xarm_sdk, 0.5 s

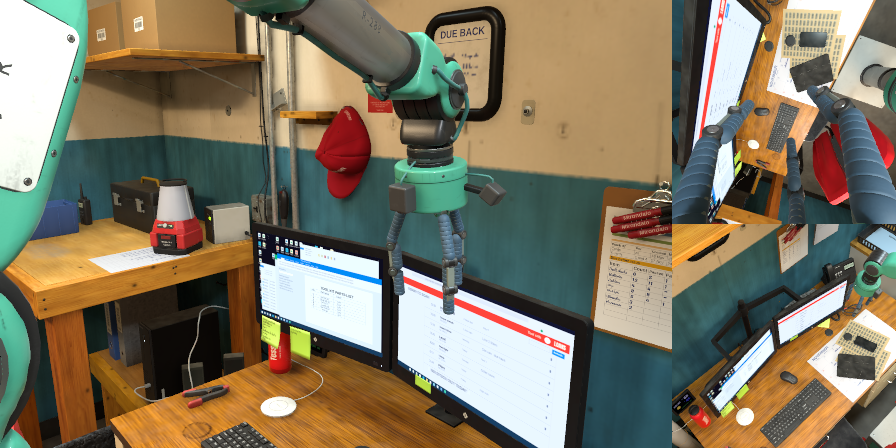R 653 145 1315, 13 3 -99, -49 -86 -9, 93. Camera 38 -344 1599, 63 74 -23, 76 -65 -1
arm.set_servo_cartesian([652.9, 144.5, 1314.8, -175.0, -5.6, -30.3])
arm.set_gripper_position(617)

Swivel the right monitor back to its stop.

arm.set_servo_cartesian([717.1, 85.3, 1284.8, -170.4, -13.5, -32.9])
arm.set_gripper_position(2)
